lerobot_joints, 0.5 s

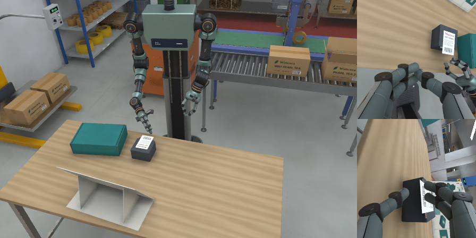R joints -17 -1 81 99 -33 -98, 464 -102 84, 80 53 -28, 37 -7 93, 26, tips 0 -22 145, 12 21 146, -12 21 147. L joints 0 -5 119 18 -99 92, 466 135 233, 32 -37 -87, -11 -93 36, 0, tips 0 5 144, 12 -4 146, -12 -4 146. Torso joints 881. Base. Camera 1857 298 1297, -78 -12 -62, -12 99 -4
{"right_j1.pos": -16.9, "right_j2.pos": -1.5, "right_j3.pos": 80.9, "right_j4.pos": 99.3, "right_j5.pos": -32.7, "right_j6.pos": -98.0, "right_grip.pos": 20, "right_thumb_x.pos": 0.0, "right_thumb_y.pos": -21.6, "right_thumb_z.pos": 145.2, "right_index_x.pos": 11.5, "right_index_y.pos": 20.9, "right_index_z.pos": 146.3, "right_middle_x.pos": -11.5, "right_middle_y.pos": 21.2, "right_middle_z.pos": 146.6, "left_j1.pos": 0.0, "left_j2.pos": -4.6, "left_j3.pos": 119.0, "left_j4.pos": 17.9, "left_j5.pos": -99.0, "left_j6.pos": 92.3, "left_grip.pos": 0, "left_thumb_x.pos": 0.0, "left_thumb_y.pos": 4.8, "left_thumb_z.pos": 144.4, "left_index_x.pos": 11.5, "left_index_y.pos": -3.8, "left_index_z.pos": 146.4, "left_middle_x.pos": -11.5, "left_middle_y.pos": -3.7, "left_middle_z.pos": 146.3, "t1.pos": 880.5, "forward.pos": 0.0, "left.pos": 0.0, "turn_left.pos": 0.0}

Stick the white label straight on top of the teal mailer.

{"right_j1.pos": -9.9, "right_j2.pos": -0.9, "right_j3.pos": 74.0, "right_j4.pos": 99.7, "right_j5.pos": -32.7, "right_j6.pos": -97.8, "right_grip.pos": 20, "right_thumb_x.pos": 0.0, "right_thumb_y.pos": -21.7, "right_thumb_z.pos": 145.4, "right_index_x.pos": 11.5, "right_index_y.pos": 20.7, "right_index_z.pos": 146.5, "right_middle_x.pos": -11.5, "right_middle_y.pos": 21.3, "right_middle_z.pos": 146.6, "left_j1.pos": 0.0, "left_j2.pos": -4.6, "left_j3.pos": 119.1, "left_j4.pos": 17.9, "left_j5.pos": -99.0, "left_j6.pos": 92.3, "left_grip.pos": 0, "left_thumb_x.pos": 0.0, "left_thumb_y.pos": 2.8, "left_thumb_z.pos": 144.4, "left_index_x.pos": 11.5, "left_index_y.pos": -2.4, "left_index_z.pos": 145.7, "left_middle_x.pos": -11.5, "left_middle_y.pos": -1.9, "left_middle_z.pos": 145.4, "t1.pos": 880.5, "forward.pos": 0.1, "left.pos": -0.2, "turn_left.pos": 0.0}
